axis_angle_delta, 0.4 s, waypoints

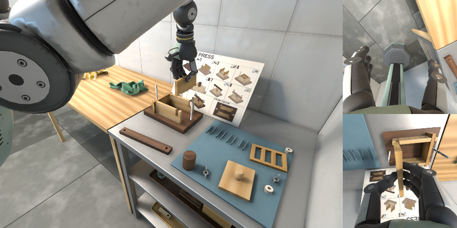R 429 -568 229, 14 -9 -99, 78 62 5, 6, tips 0 -12 144, 23 11 146, 0 12 146, -23 12 146. L 486 -12 189, 0 0 -100, 0 -100 0, 126, tips 0 76 145, 23 -74 147, 0 -74 147, -23 -74 147. Base. Camera -195 -368 483, 81 -19 -55, -22 -97 0

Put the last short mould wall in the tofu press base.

right position: 0.1 0.1 -6.3; rotation: 0.41 -0.82 0.41 0.3; gripper: 0.0; thumb: 0.0 2.2 -1.2; index: 0.0 -1.4 -0.6; middle: 0.0 -1.2 -0.5; ring: 0.0 -1.3 -0.6
left position: 0.0 0.0 0.0; rotation: -0.73 -0.66 -0.18 0.1
base: 0.0 0.0 0.0
